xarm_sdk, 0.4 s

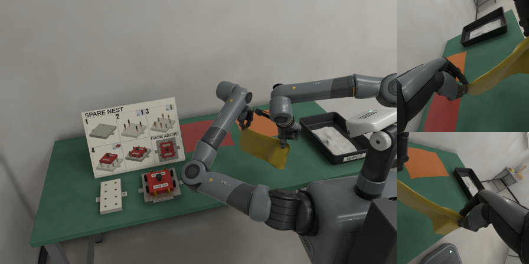R 441 75 1022, -4 6 -100, 61 -79 -7, 0, tips 15 37 124, 24 50 125, 6 45 64, -14 43 56. L 592 197 1020, -4 6 -100, -62 79 7, 0, tips 17 -40 122, 24 -54 123, 6 -45 63, -14 -43 57. Base. Camera -481 494 1778, 81 -8 -58, -13 -99 -6
right.set_servo_cartesian([440.8, 74.5, 1022.0, -175.9, -0.4, 37.4])
right.set_gripper_position(0)
right.move_thumb(14.5, 36.7, 124.3)
right.move_index(23.7, 49.9, 124.8)
right.move_middle(5.6, 44.8, 63.8)
right.move_ring(-13.5, 42.7, 56.4)
left.set_servo_cartesian([592.3, 197.1, 1020.2, 175.8, 0.1, -141.9])
left.set_gripper_position(0)
left.move_thumb(16.9, -39.9, 122.3)
left.move_index(24.2, -54.2, 123.4)
left.move_middle(5.6, -45.3, 63.4)
left.move_ring(-13.6, -43.1, 56.6)
base.move(0.0, 0.0, 0.0)

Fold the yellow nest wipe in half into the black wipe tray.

right.set_servo_cartesian([440.7, 74.5, 1021.9, -175.9, -0.4, 37.4])
right.set_gripper_position(3)
right.move_thumb(18.0, 49.1, 120.9)
right.move_index(22.8, 40.2, 121.2)
right.move_middle(5.6, 44.8, 63.7)
right.move_ring(-13.4, 42.3, 56.4)
left.set_servo_cartesian([592.2, 197.0, 1020.1, 175.8, 0.0, -141.9])
left.move_thumb(17.3, -44.5, 120.3)
left.move_index(24.1, -49.4, 122.1)
left.move_middle(5.6, -45.4, 63.3)
left.move_ring(-13.5, -43.2, 56.6)
base.move(0.5, 0.0, 0.0)
